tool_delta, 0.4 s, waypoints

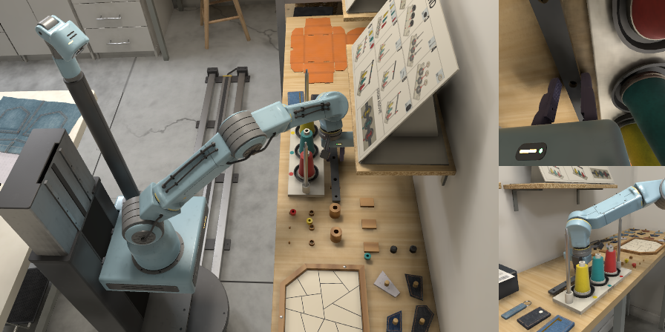R 144 1150 969, 0 99 -17, -100 1 6, 31. Base. Camera 1169, -8 77 64, 100 10 0

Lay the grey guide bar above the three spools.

R499499500500500500469 B500500500
